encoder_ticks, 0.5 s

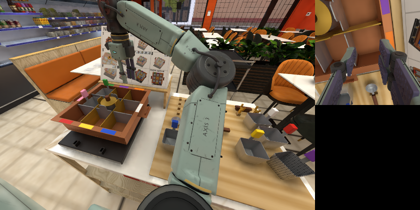R joints 6 121 -72 78 -62 111 -1, 613 325 1120, 2 1 -100, 99 -12 2, 36. Torso joints 605. Base. Camera 235 31 1344, 71 27 -65, 36 -93 0
2118,3424,1226,2932,1337,3306,2032,36,605,0,0,2048

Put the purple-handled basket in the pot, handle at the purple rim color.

2372,3402,1331,3125,1400,3307,2119,36,605,0,0,2048
